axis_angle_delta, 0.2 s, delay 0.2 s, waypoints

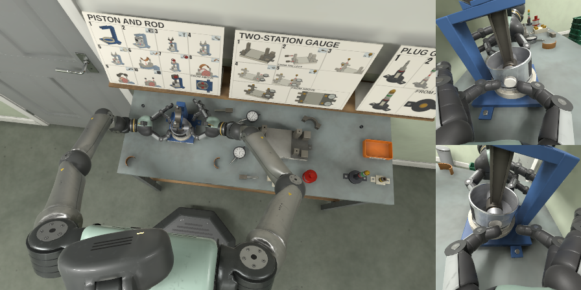R 599 22 52, 17 91 -39, 95 -5 30, 22, tips 0 -21 129, 23 102 129, 0 19 131, -23 102 129. L 575 109 49, 14 -97 -18, -95 -8 -29, 23, tips 0 22 129, 23 -94 136, 0 -19 131, -23 -94 136. Base. Camera 165 -145 1307, 27 3 -96, 12 -99 0

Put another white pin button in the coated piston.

right position: 0.0 0.1 0.0; rotation: 0.81 -0.11 0.58 0.3; gripper: 2.3; thumb: 0.0 0.0 0.1; index: 0.0 0.0 0.0; middle: 0.0 0.0 0.1; ring: 0.0 -0.1 0.0
left position: 0.0 0.4 -0.1; rotation: -0.96 -0.28 0.07 0.7; gripper: 2.2; thumb: 0.0 0.0 0.0; index: 0.0 -0.8 -0.6; middle: 0.0 0.0 0.0; ring: 0.0 -0.8 -0.7
base: 0.0 -0.1 0.0
